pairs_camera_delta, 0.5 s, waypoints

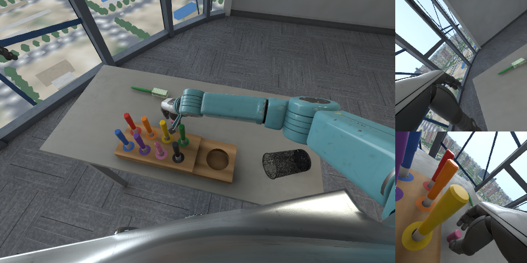R -99 -46 692, -3 48 88, -67 -66 34, 36, tips 15 21 124, 21 72 126, 4 72 126. L -493 -145 442, 0 38 92, 1 92 -38, 96, tips 15 12 123, 21 -106 124, 4 -106 125. Base. Head -10 60. Camera 616, 0 -51 -86

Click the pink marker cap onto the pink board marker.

R: position x=+0 y=+5 z=+8 rotation rx=+0.1 ry=+0.0 rz=+0.1 grip=-18 thumb thumb_x=+0 thumb_y=+9 thumb_z=+0 index index_x=+0 index_y=-11 index_z=+0 middle middle_x=+0 middle_y=-9 middle_z=+0 | L: position x=+0 y=+0 z=+0 | base forward=+0 left=+0 turn_left=+0.0
